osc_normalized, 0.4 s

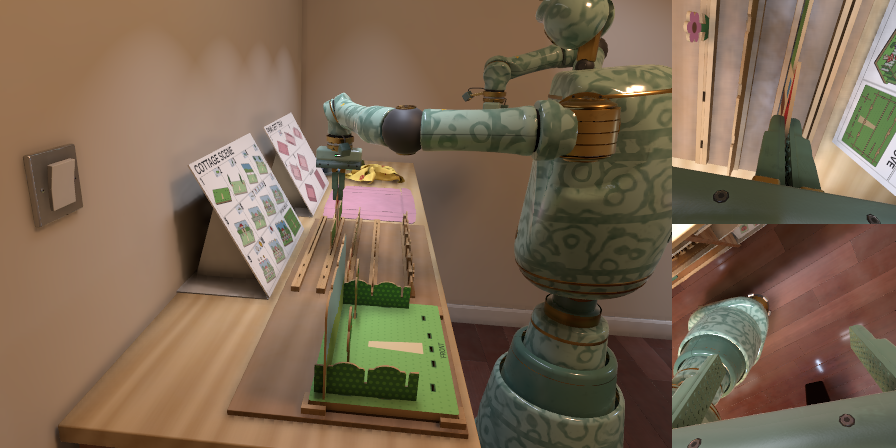R 284 -384 231, -1 0 -100, 0 -100 0, 110. L 593 90 129, 0 0 -100, 96 29 0, 2. Base. Camera 143 1210 461, 35 -88 -32, -92 -39 3

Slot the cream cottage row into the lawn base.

[0.000, 0.000, 0.000, 0.000, 0.000, 0.000, -1.00, -0.002, -0.002, 0.256, 0.000, 0.000, 0.000, 1.00, 0.000, 0.000, 0.000]
